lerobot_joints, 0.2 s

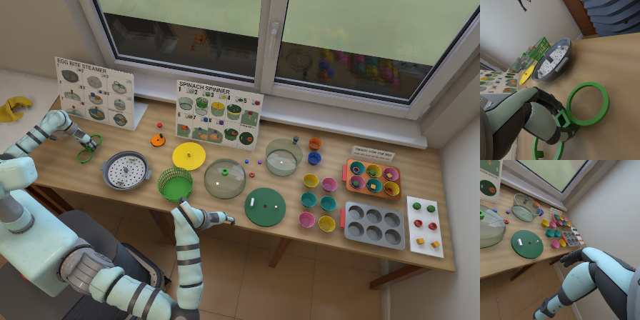R joints 19 83 11 126 105 -129 117, 421 -430 281, 0 -1 -100, 77 -64 0, 81, tips 13 -10 103, 18 89 104, 3 90 105. L joints 16 51 0 86 117 -100 -40, 435 389 27, -1 0 -100, -30 95 1, 26, tips 13 -19 104, 18 -58 105, 3 -58 105. Torso joints 227. Base. Camera 144 -679 1354, 44 27 -86, 57 -82 3
{"right_j1.pos": 18.7, "right_j2.pos": 82.6, "right_j3.pos": 11.2, "right_j4.pos": 125.9, "right_j5.pos": 104.7, "right_j6.pos": -128.6, "right_j7.pos": 117.2, "right_grip.pos": 100, "right_thumb_x.pos": 12.7, "right_thumb_y.pos": -10.5, "right_thumb_z.pos": 103.3, "right_index_x.pos": 17.8, "right_index_y.pos": 89.1, "right_index_z.pos": 104.2, "right_middle_x.pos": 3.4, "right_middle_y.pos": 89.7, "right_middle_z.pos": 105.2, "left_j1.pos": 16.2, "left_j2.pos": 51.3, "left_j3.pos": 0.4, "left_j4.pos": 86.2, "left_j5.pos": 116.5, "left_j6.pos": -100.1, "left_j7.pos": -40.4, "left_grip.pos": 32, "left_thumb_x.pos": 12.8, "left_thumb_y.pos": -19.3, "left_thumb_z.pos": 104.3, "left_index_x.pos": 17.9, "left_index_y.pos": -57.5, "left_index_z.pos": 104.9, "left_middle_x.pos": 3.0, "left_middle_y.pos": -57.7, "left_middle_z.pos": 105.0, "t1.pos": 226.7, "forward.pos": 0.0, "left.pos": 0.0, "turn_left.pos": 0.0}

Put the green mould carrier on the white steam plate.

{"right_j1.pos": 18.7, "right_j2.pos": 82.6, "right_j3.pos": 11.2, "right_j4.pos": 125.9, "right_j5.pos": 104.7, "right_j6.pos": -128.6, "right_j7.pos": 117.2, "right_grip.pos": 100, "right_thumb_x.pos": 12.6, "right_thumb_y.pos": -10.3, "right_thumb_z.pos": 103.3, "right_index_x.pos": 17.8, "right_index_y.pos": 89.0, "right_index_z.pos": 104.3, "right_middle_x.pos": 3.4, "right_middle_y.pos": 89.6, "right_middle_z.pos": 105.3, "left_j1.pos": 16.2, "left_j2.pos": 51.4, "left_j3.pos": 0.4, "left_j4.pos": 86.2, "left_j5.pos": 116.5, "left_j6.pos": -100.1, "left_j7.pos": -40.4, "left_grip.pos": 14, "left_thumb_x.pos": 14.3, "left_thumb_y.pos": -35.2, "left_thumb_z.pos": 100.6, "left_index_x.pos": 17.6, "left_index_y.pos": -47.8, "left_index_z.pos": 102.1, "left_middle_x.pos": 3.4, "left_middle_y.pos": -52.4, "left_middle_z.pos": 103.3, "t1.pos": 226.7, "forward.pos": 0.0, "left.pos": 0.0, "turn_left.pos": 0.0}
